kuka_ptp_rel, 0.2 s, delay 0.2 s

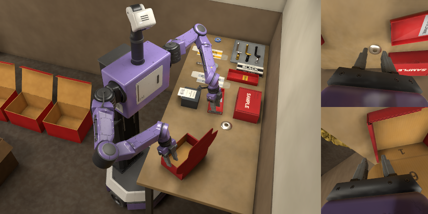R joints 89 47 65 133 -108 -88 125, 401 -125 121, 40 -1 -91, 3 100 0, 40. L joints 103 101 52 140 -103 -77 73, 358 345 126, 29 2 -96, -9 100 0, 40. Torso joints 826. Base. Camera 871 -800 1440, -43 52 -74, 75 66 2

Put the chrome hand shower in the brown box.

R: PTP_REL {A1 0.01, A2 -0.11, A3 0.02, A4 -0.03, A5 0.07, A6 -0.07, A7 0.08}
L: PTP_REL {A1 -2.15, A2 10.18, A3 4.17, A4 -2.25, A5 5.21, A6 -0.94, A7 -11.93}
